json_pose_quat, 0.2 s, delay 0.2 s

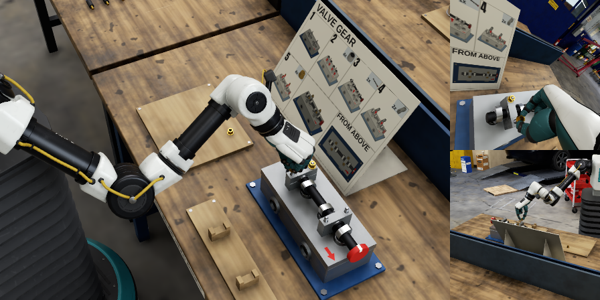R 503 -534 156, 0 0 -100, 54 -84 0, 2, tips 16 35 124, 16 58 125, 7 45 63, -10 42 56, -22 42 51. Base. Camera -161 -1059 1197, 43 48 -76, 75 -66 0
{"arm": {"position": [0.503, -0.534, 0.156], "rotation": [0.000, 0.960, 0.280, -0.001], "gripper": 0.002, "thumb": [0.016, 0.035, 0.124], "index": [0.016, 0.058, 0.125], "middle": [0.007, 0.045, 0.063], "ring": [-0.010, 0.042, 0.056], "little": [-0.022, 0.042, 0.051]}, "base": [0.000, 0.000, 0.000]}

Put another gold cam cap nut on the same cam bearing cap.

{"arm": {"position": [0.503, -0.534, 0.152], "gripper": 0.000, "thumb": [0.017, 0.045, 0.121], "index": [0.018, 0.048, 0.122], "middle": [0.007, 0.044, 0.063], "ring": [-0.011, 0.042, 0.057]}}
